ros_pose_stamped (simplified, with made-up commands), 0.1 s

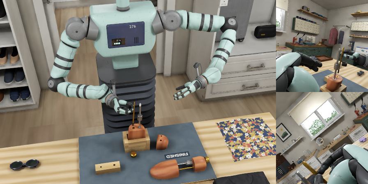R 422 -20 246, 39 92 -2, 92 -39 6, 0, tips 14 30 91, 16 44 92, 6 38 53. L 328 202 232, -21 -85 -48, -89 37 -28, 81, tips 13 10 103, 18 -89 104, 3 -89 105. Base. Camera 1423 -167 1153, -77 13 -62, 17 98 -1
right_pose: {position: {x: 0.4221, y: -0.0197, z: 0.2459}, orientation: {x: -0.584, y: -0.414, z: -0.594, w: 0.367}}
right_gripper: {position: 0.0000}
right_thumb: {thumb_x: 0.0142, thumb_y: 0.0299, thumb_z: 0.0915}
right_index: {index_x: 0.0157, index_y: 0.0437, index_z: 0.0923}
right_middle: {middle_x: 0.0057, middle_y: 0.0380, middle_z: 0.0528}
left_pose: {position: {x: 0.3280, y: 0.2024, z: 0.2322}, orientation: {x: 0.417, y: -0.753, z: 0.374, w: 0.344}}
left_gripper: {position: 0.0806}
left_thumb: {thumb_x: 0.0127, thumb_y: 0.0103, thumb_z: 0.1033}
left_index: {index_x: 0.0178, index_y: -0.0890, index_z: 0.1043}
left_middle: {middle_x: 0.0034, middle_y: -0.0895, middle_z: 0.1053}
base: {forward: 0.0000, left: 0.0000, turn_left: 0.000}

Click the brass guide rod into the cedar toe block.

right_pose: {position: {x: 0.4210, y: -0.0191, z: 0.2395}, orientation: {x: -0.583, y: -0.416, z: -0.593, w: 0.369}}
right_thumb: {thumb_x: 0.0159, thumb_y: 0.0411, thumb_z: 0.0853}
right_index: {index_x: 0.0182, index_y: 0.0339, index_z: 0.0861}
right_middle: {middle_x: 0.0057, middle_y: 0.0380, middle_z: 0.0527}
left_pose: {position: {x: 0.3279, y: 0.2021, z: 0.2322}, orientation: {x: 0.417, y: -0.753, z: 0.374, w: 0.344}}
base: {forward: 0.0001, left: 0.0001, turn_left: 0.000}
